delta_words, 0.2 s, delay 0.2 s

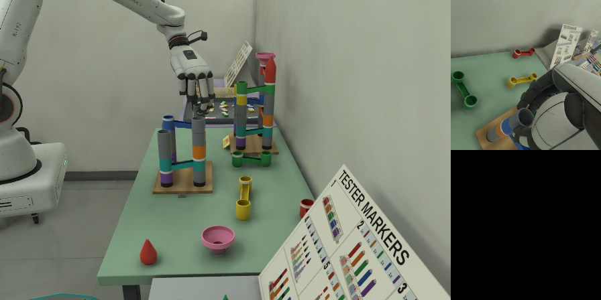R -83 336 1172, 1 100 2, 53 1 -85, 30, tips 21 38 177, 33 89 178, 9 89 177, -14 61 79, -31 59 72. Base. Camera 556, 0 38 92, 100 0 0

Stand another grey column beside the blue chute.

R down 1 open 4t500498500i500503500m500503500r500500500l501500500 B500500500
